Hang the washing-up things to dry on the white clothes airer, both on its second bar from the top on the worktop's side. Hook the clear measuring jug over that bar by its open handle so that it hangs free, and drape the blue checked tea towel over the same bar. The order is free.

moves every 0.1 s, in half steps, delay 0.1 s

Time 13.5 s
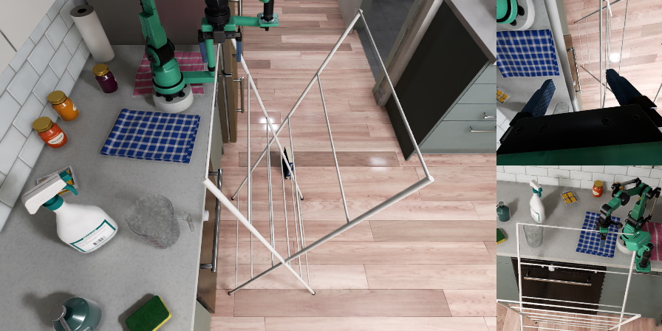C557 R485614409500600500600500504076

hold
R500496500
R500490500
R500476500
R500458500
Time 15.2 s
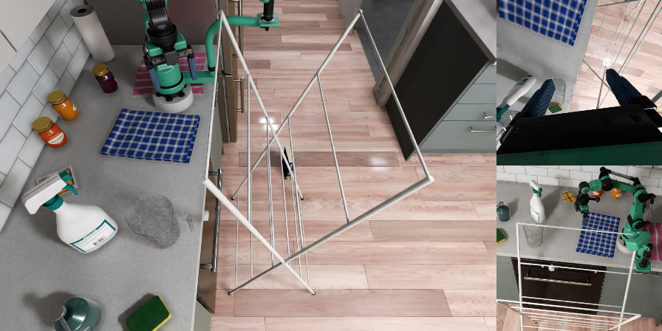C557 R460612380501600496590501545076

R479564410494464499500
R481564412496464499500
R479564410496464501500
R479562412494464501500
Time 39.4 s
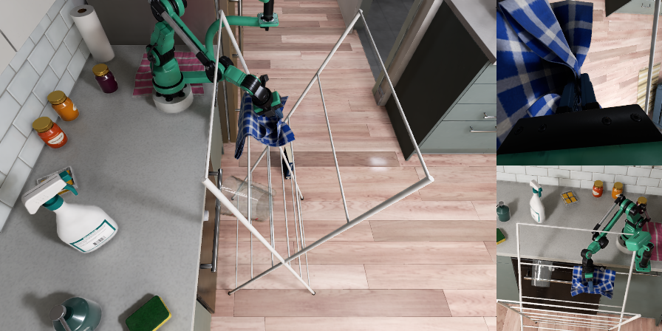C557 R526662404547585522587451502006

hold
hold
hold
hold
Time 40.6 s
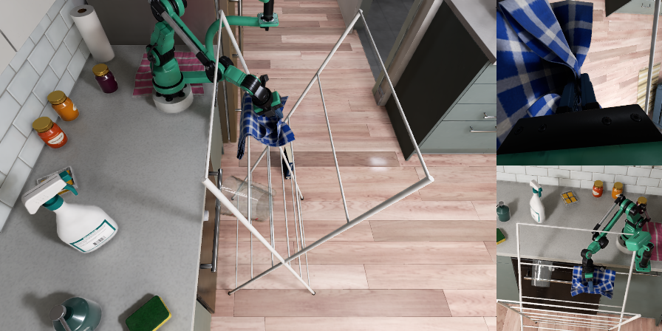C557 R526662404547585522587451502006

hold
hold
R500500500500500500540
hold
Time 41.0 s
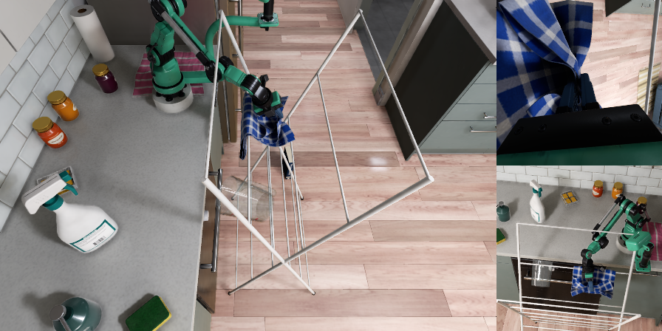C557 R526662404547585522587451502006

hold
hold
hold
hold
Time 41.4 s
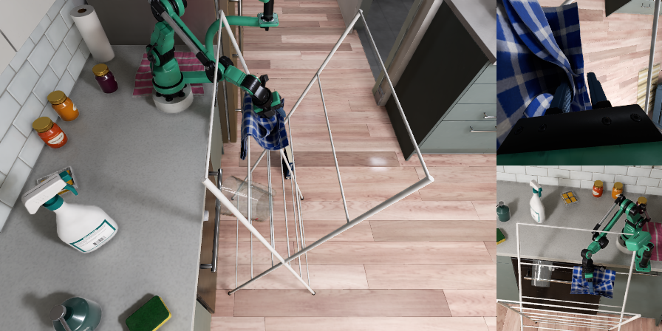C557 R526662404547585522587451502034

hold
hold
hold
hold
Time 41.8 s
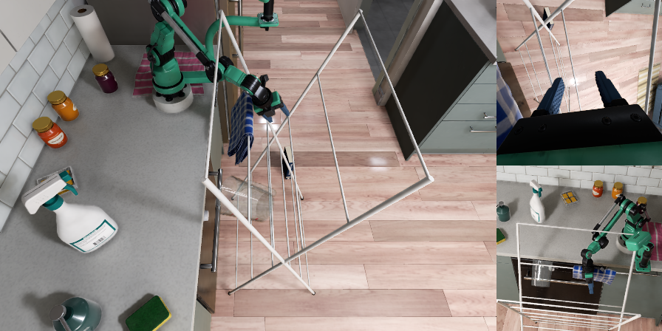C557 R526662404547585522587451502046

hold
R500496500501500496500
R500490500500500492500
R498474500500500482500
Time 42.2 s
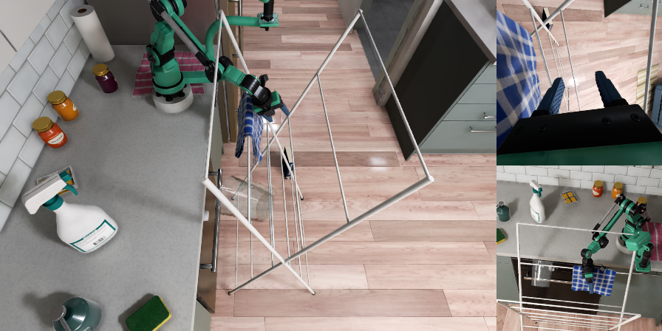C557 R526661404549584522586450502046

R494458501500500467500
R488444500501500455500
R484438501502500449500
R476434499501500445500
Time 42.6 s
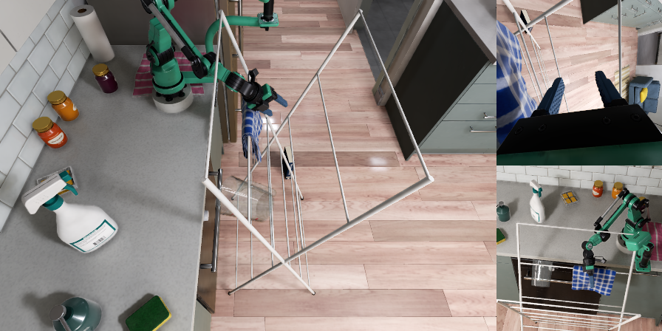C557 R525652404568570522571430502046

R467438500501500443500
R461440500501500443500
R455444501502500447500
R443454501502500460500
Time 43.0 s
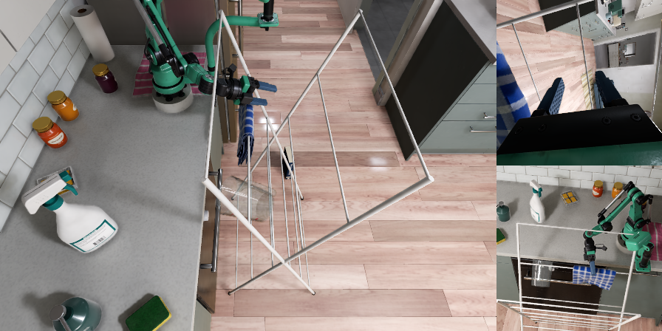C557 R517639404590537523537407501046

R431468500500500471500
R416480499499500484500
R404488501
R406494501
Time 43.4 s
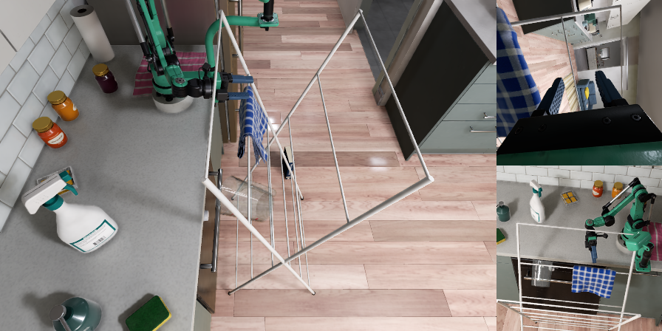C557 R501632404596519522520402501046

R416498499
R443500499
R467500500
R485500501
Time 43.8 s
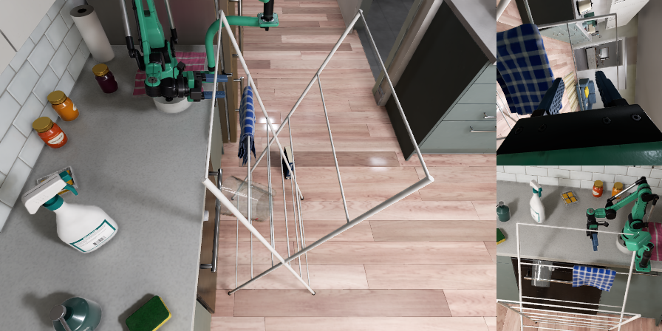C557 R486632404596519522520402501046

hold
hold
hold
hold
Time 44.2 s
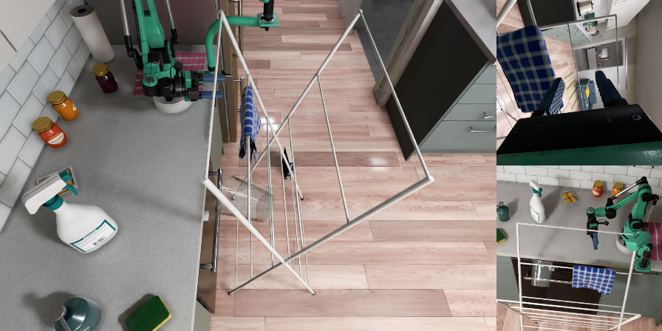C557 R485632404595520523520402501046

hold
hold
hold
hold
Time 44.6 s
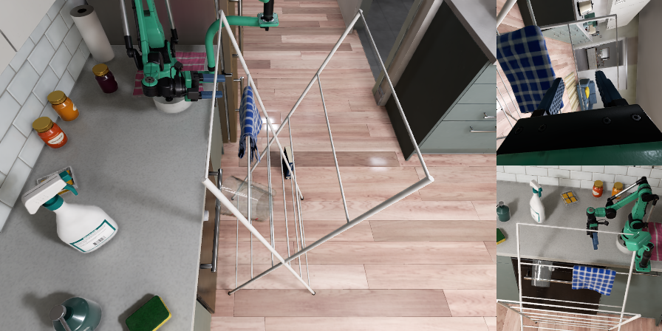C557 R485632404595520523520402501046

hold
hold
hold
hold
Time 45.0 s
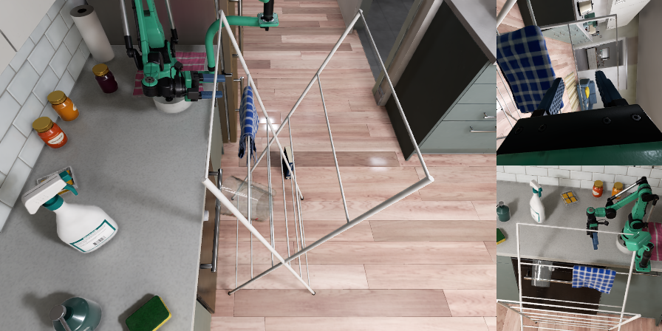C557 R485632404595520523520402501046

hold
hold
hold
hold
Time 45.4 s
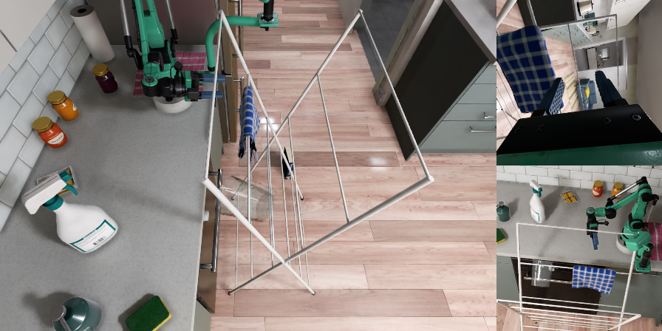C557 R485632404595520523520402501046

hold
hold
hold
hold
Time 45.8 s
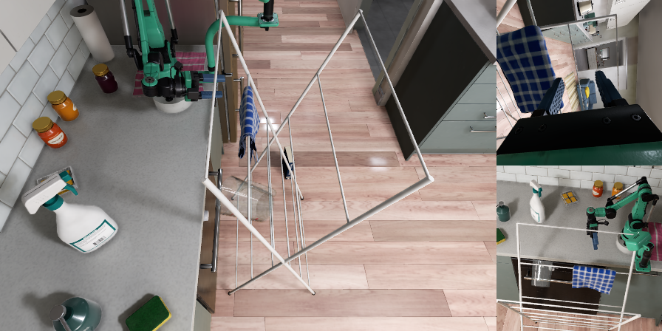C557 R485632404595520523520402501046

hold
hold
hold
hold
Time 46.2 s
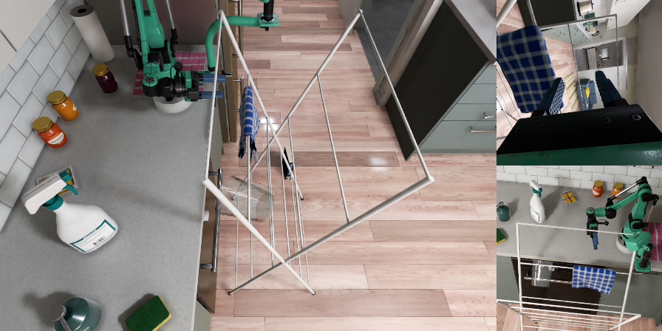C557 R485632404595520523520402501046

done
